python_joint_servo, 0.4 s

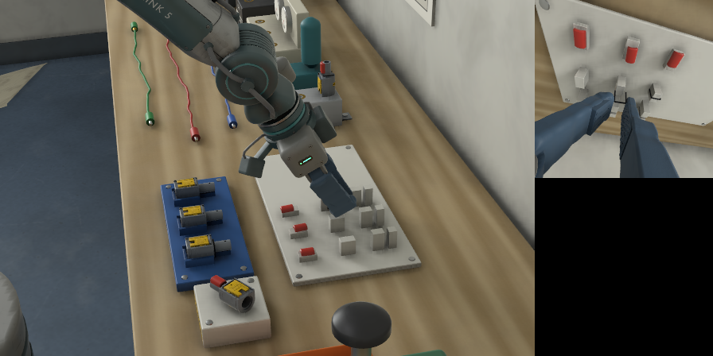R joints -13 19 116 14 16 -8, 596 145 57, 46 17 -87, -17 98 10, 16. Torso joints 19. Base. Camera 525 -847 681, -2 86 -51, 100 0 -5
arm.servo_j([-0.225, 0.335, 2.033, 0.236, 0.273, -0.134])
arm.gripper.move(0.016)
torso.move(0.019)
base.move(0.000, 0.000, 0.000)

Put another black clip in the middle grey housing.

arm.servo_j([-0.281, 0.178, 2.198, 0.135, 0.284, 0.014])
arm.gripper.move(0.013)
